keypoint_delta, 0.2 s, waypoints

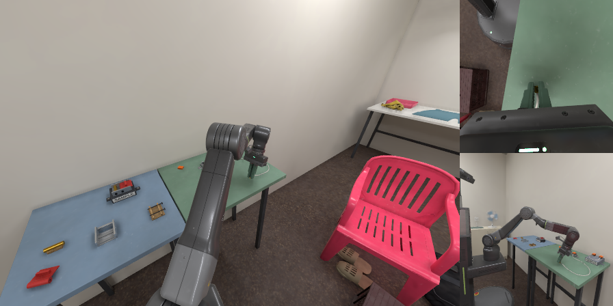R 108 555 690, -22 94 -26, -77 0 64, 8. Base. Camera 591, 0 52 86, 100 0 0

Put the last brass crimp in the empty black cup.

R484472499497501509508502506
